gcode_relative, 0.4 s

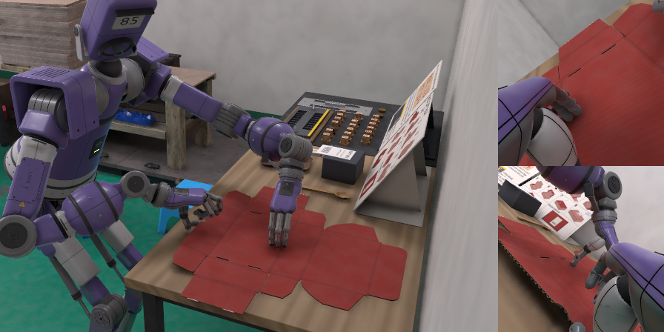R 430 -76 29, 42 23 -88, 77 42 48, 29, tips 15 17 107, 16 78 107, 6 44 74, -10 40 66. L 609 -25 17, 2 -1 -100, -12 99 -1, 89, tips 15 5 124, 21 -98 125, 4 -99 125, -12 -99 122. Base. Camera 940 -1153 764, -31 85 -43, 93 36 4

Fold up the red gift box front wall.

T1 G91 G1 X3.3 Y-0.3 Z5.1 A0.0 B0.0 C0.0 S27.1
T1 M100 (thumb) 1.0 -0.1 -0.9
T2 G91 G1 X0.0 Y0.0 Z0.0 A0.0 B0.0 C0.0 S74.1
T2 M100 (thumb) 1.2 -0.8 -0.3
T2 M100 (middle) 0.0 1.0 0.7
